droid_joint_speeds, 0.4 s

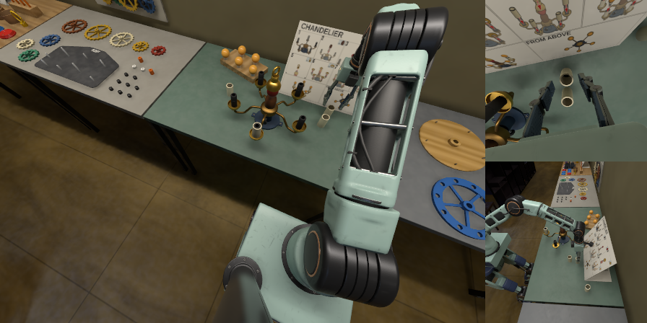R joints -12 58 -18 62 18 62 -10, 671 33 89, 0 1 -100, 7 -100 -1, 60. Torso joints 368. Base. Camera -23 161 682, 40 18 -90, 42 -91 0

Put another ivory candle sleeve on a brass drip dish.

[0.02, 0.13, 0.03, 0.00, 0.02, -0.14, -0.01, 0.57, 0.000, 0.000, 0.000, 0.000]
